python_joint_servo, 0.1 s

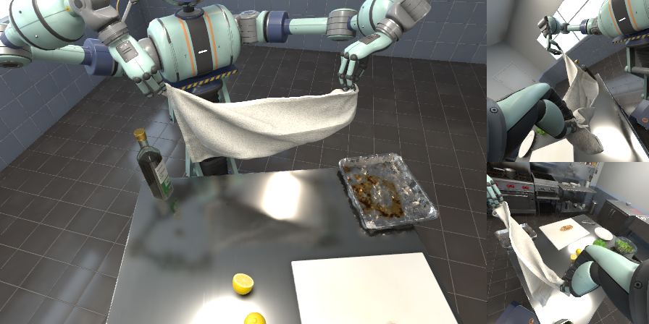R joints -23 117 63 116 120 -79 55, 405 -226 446, -20 28 -94, 98 7 -19, 0, tips 17 39 125, 22 50 126, 6 48 126, -12 47 122. L joints 99 40 -65 61 126 -99 -69, 591 225 395, 11 -20 -97, 22 96 -18, 0, tips 16 -34 125, 22 -49 125, 8 -50 126, -13 -48 121. Torso joints 479. Camera 1081 -341 842, -62 30 -72, 48 87 -5
right.servo_j([-0.403, 2.049, 1.101, 2.020, 2.089, -1.381, 0.960])
right.gripper.move(0.000)
right.move_thumb(0.017, 0.039, 0.125)
right.move_index(0.022, 0.050, 0.126)
right.move_middle(0.006, 0.048, 0.126)
right.move_ring(-0.012, 0.047, 0.122)
left.servo_j([1.720, 0.693, -1.129, 1.060, 2.198, -1.720, -1.211])
left.gripper.move(0.000)
left.move_thumb(0.016, -0.034, 0.125)
left.move_index(0.022, -0.049, 0.125)
left.move_middle(0.008, -0.050, 0.126)
left.move_ring(-0.013, -0.048, 0.121)
torso.move(0.479)

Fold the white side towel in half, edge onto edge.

right.servo_j([-0.374, 2.019, 1.087, 2.063, 2.115, -1.436, 0.974])
right.move_thumb(0.020, 0.074, 0.106)
right.move_index(0.018, 0.030, 0.115)
right.move_middle(0.006, 0.037, 0.119)
left.servo_j([1.782, 0.627, -1.125, 0.861, 2.180, -1.848, -1.319])
left.move_thumb(0.020, -0.070, 0.108)
left.move_index(0.018, -0.029, 0.116)
left.move_middle(0.005, -0.039, 0.120)
left.move_ring(-0.013, -0.048, 0.122)
